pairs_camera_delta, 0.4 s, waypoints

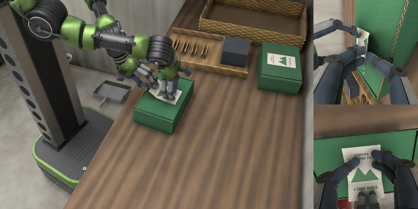R 57 -42 1076, 9 75 65, -40 63 -66, 21, tips 0 -20 145, 12 19 147, -12 18 147. L -14 -74 1096, 79 59 14, -46 44 77, 0, tips 0 7 144, 12 -6 146, -12 -6 146. Base. Camera 1687, 0 -67 -74

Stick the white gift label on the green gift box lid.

R: position x=+0 y=+8 z=+13 rotation rx=+0.2 ry=+0.2 rz=-0.2 grip=+1 thumb thumb_x=+0 thumb_y=+0 thumb_z=+0 index index_x=+0 index_y=+1 index_z=+0 middle middle_x=+0 middle_y=+0 middle_z=+0 | L: position x=-1 y=+1 z=+1 rotation rx=+0.6 ry=-0.6 rz=+0.6 thumb thumb_x=+0 thumb_y=-7 thumb_z=-3 index index_x=+0 index_y=+10 index_z=-5 middle middle_x=+0 middle_y=+9 middle_z=-4 | base forward=+0 left=+0 turn_left=+0.0
